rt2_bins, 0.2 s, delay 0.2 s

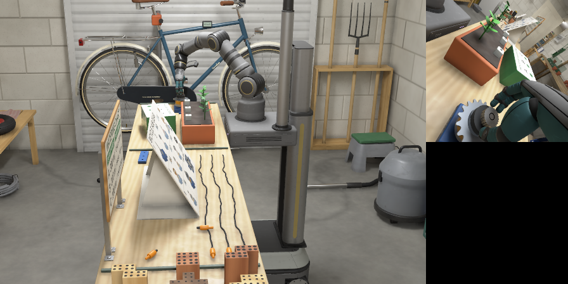R 390 -247 102, 0 0 -100, 23 97 0, 34, tips 12 16 104, 20 63 105, 5 63 105. Base. Camera 383 2316 766, -6 -94 -34, -100 6 0

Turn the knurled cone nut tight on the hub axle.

0 128 128 128 128 128 128 157 128 131 128 128 125 128 128 125 128 128 128 128
